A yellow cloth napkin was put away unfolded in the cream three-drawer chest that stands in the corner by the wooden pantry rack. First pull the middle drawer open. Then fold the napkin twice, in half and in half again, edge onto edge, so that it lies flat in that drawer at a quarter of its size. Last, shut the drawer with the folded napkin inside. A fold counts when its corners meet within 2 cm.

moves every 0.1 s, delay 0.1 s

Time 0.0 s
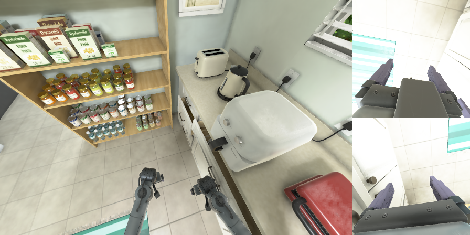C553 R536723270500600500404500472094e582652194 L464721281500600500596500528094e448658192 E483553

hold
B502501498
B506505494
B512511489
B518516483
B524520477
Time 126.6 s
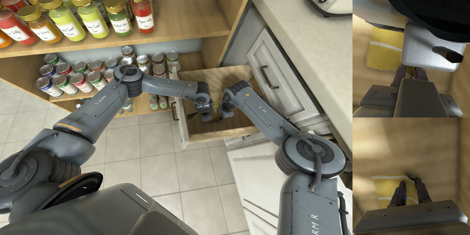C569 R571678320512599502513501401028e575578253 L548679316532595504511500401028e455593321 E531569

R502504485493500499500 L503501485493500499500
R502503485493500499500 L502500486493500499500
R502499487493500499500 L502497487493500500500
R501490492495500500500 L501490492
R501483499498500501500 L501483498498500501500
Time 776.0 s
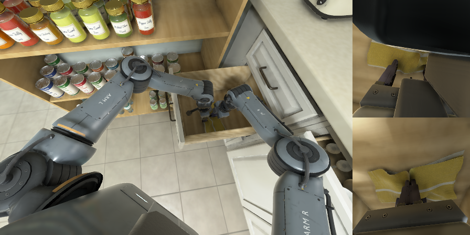C569 R559684324483598505518508402002e574584253 L543685324518598503515500401091e465583320 E531569

R499500501500500502500 L499504502499501501500
R499500501 L499504502
R500500502500500501500 L499504501499502500500
R499500502500500501500 L499504501
L499504502
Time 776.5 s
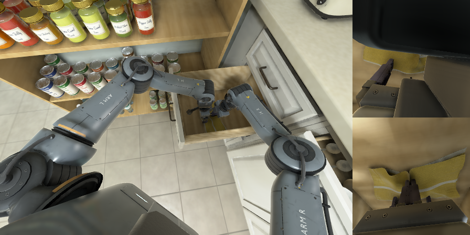C569 R559684325481598505518508402002e572584253 L543685325517598503513501401092e465583319 E531569

hold
hold
hold
L499500499505500501500
L499497499512500502490
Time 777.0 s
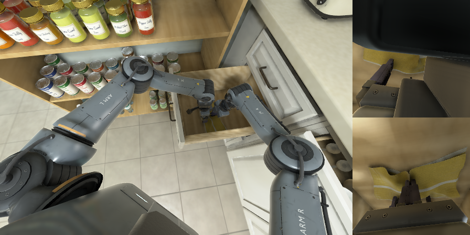C569 R559684325481598505518509402002e572584253 L543685325516598506513504401092e466582319 E531569

L499496499514500502500
L499496498513500502490
R499501500 L500498497512500503486
L501499496511500502484
L500500494508500501500
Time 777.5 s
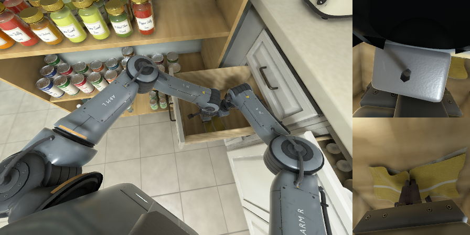C569 R559684326481598505518509402002e572584253 L543682324513595530512529405081e471580317 E531569

L500502493505500501500
L501503494504500501500
L501502496503500501500
R500500500 L500503496
L499503497501500500500
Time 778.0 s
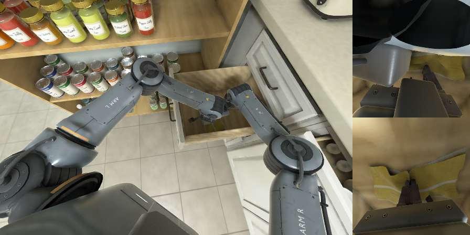C569 R559684326481598505518509402002e572584253 L544682322512593535512533406065e474580315 E531569

hold
hold
L499505499494500499500
L499507499488500498500e488500507
L499508500487500498500
